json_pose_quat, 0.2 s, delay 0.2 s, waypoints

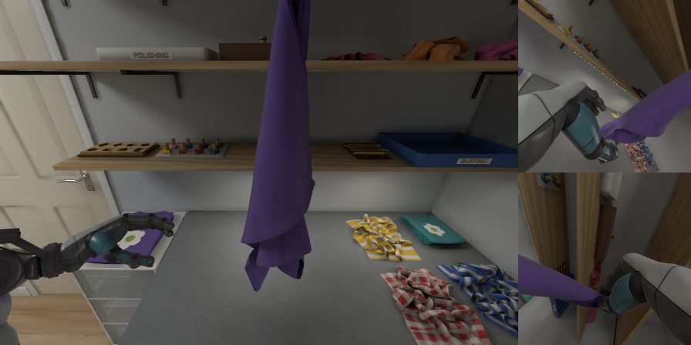R 629 -53 1680, 10 -92 -38, 99 10 0, 0, tips 21 48 153, 31 64 155, 7 62 153. L 532 237 1177, -2 -96 -26, -100 2 0, 80, tips 22 -8 153, 30 -108 154, 6 -108 154. Base. Head 0 26. Camera 175 0 1529, 90 0 -43, 0 -100 0
{"right": {"position": [0.629, -0.053, 1.680], "rotation": [0.413, 0.557, 0.618, -0.370], "gripper": 0.000, "thumb": [0.021, 0.048, 0.153], "index": [0.031, 0.064, 0.155], "middle": [0.007, 0.062, 0.153]}, "left": {"position": [0.532, 0.237, 1.177], "rotation": [0.436, 0.556, -0.567, 0.423], "gripper": 0.080, "thumb": [0.022, -0.008, 0.153], "index": [0.030, -0.108, 0.154], "middle": [0.006, -0.108, 0.154]}, "base": [0.000, 0.000, 0.000], "head": [0.000, 0.448]}

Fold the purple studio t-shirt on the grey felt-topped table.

{"right": {"position": [0.631, -0.055, 1.680], "rotation": [0.383, 0.603, 0.575, -0.399], "thumb": [0.026, 0.087, 0.135], "index": [0.028, 0.036, 0.142], "middle": [0.007, 0.052, 0.148]}, "left": {"gripper": 0.081, "thumb": [0.021, -0.007, 0.153], "index": [0.030, -0.109, 0.155]}, "head": [0.000, 0.445]}
